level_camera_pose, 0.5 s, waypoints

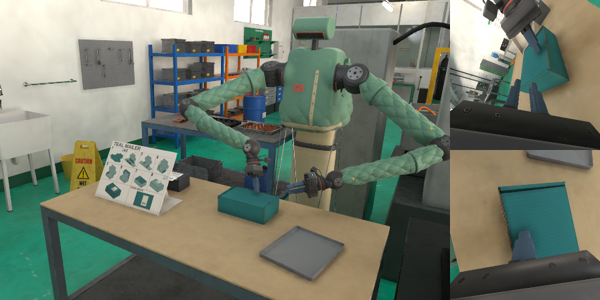R 165 652 1509, 13 88 -45, -50 -34 -80, 0. L 309 611 1433, -97 23 0, 23 94 26, 20. Base. Camera 745, 1 29 96, 100 -2 0
R541663627513588455450466420000 L577653608403523500523594526020 B500500500

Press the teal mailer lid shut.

R540657628514588455450467420000 L577653608403524499523594526020
